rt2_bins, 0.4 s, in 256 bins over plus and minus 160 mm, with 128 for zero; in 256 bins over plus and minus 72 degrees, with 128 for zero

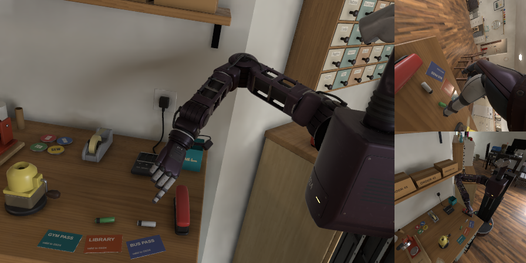R 476 -43 129, 48 7 -88, -11 99 2, 61, tips 13 -11 103, 13 89 104, 5 37 63, -9 34 56, -18 33 50. Camera 394 573 608, 1 -89 -45, -99 -8 14

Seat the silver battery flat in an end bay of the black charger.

0 126 128 127 127 129 128 63 128 128 128 128 128 128 128 128 128 128 128 128 128 128 128
